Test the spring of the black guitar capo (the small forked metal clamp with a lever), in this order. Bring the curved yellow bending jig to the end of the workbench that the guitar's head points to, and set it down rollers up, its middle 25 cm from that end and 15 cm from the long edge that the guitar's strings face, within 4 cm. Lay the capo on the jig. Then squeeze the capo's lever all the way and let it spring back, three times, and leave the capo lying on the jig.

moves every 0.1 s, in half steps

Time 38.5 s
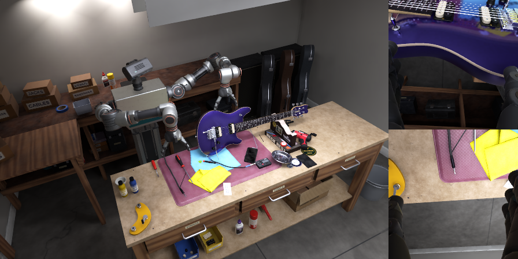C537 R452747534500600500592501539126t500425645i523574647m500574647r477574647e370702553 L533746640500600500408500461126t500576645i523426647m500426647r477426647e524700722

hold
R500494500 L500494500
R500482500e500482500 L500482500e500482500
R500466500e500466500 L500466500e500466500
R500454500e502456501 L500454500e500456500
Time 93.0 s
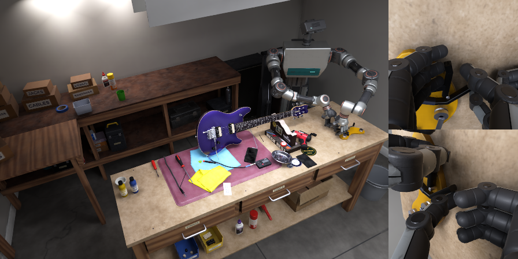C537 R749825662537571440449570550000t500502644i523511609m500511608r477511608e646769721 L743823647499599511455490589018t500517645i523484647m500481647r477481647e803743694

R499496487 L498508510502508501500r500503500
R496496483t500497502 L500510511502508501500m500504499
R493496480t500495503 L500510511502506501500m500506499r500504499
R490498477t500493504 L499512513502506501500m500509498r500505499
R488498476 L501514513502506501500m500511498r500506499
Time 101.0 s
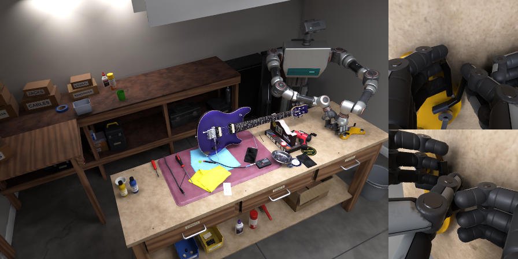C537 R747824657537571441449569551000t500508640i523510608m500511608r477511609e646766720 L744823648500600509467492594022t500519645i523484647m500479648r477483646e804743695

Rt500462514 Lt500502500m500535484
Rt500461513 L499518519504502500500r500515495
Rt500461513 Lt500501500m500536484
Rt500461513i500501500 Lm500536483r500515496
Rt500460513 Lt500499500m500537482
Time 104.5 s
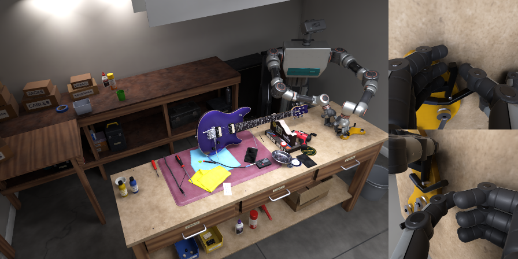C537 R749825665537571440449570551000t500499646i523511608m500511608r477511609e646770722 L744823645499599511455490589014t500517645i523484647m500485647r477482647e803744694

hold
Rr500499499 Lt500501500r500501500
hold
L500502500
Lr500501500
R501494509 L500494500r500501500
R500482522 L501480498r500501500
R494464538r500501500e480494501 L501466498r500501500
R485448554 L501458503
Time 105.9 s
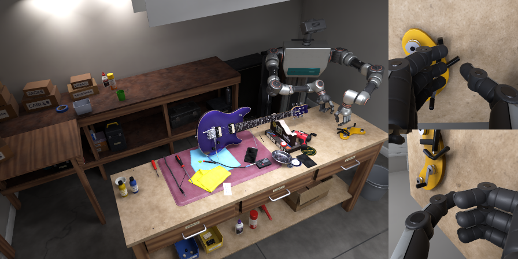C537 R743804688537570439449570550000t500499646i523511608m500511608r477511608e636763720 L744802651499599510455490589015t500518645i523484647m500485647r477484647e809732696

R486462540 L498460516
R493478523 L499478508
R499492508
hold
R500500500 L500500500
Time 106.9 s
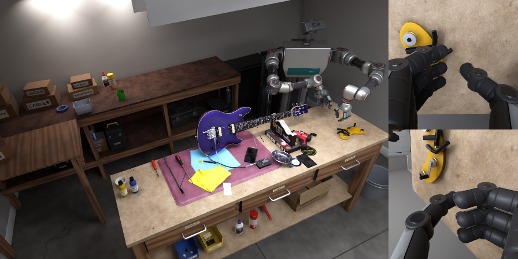C537 R741798694537571440449570551000t500499646i523511608m500511608r477511608e635760720 L743796653499599511455490589015t500518645i523484647m500485647r477484647e811730696

hold
hold
hold
hold
hold
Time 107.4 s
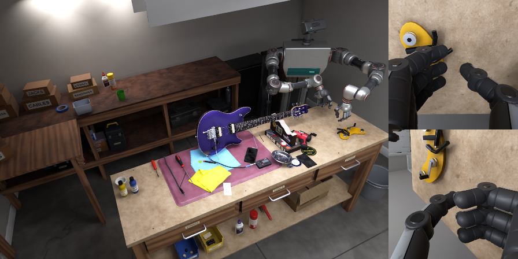C537 R741798694537571440449570551000t500499646i523511608m500511608r477511608e635760720 L743796653499599511455490589015t500518645i523484647m500485647r477484647e810730696

done
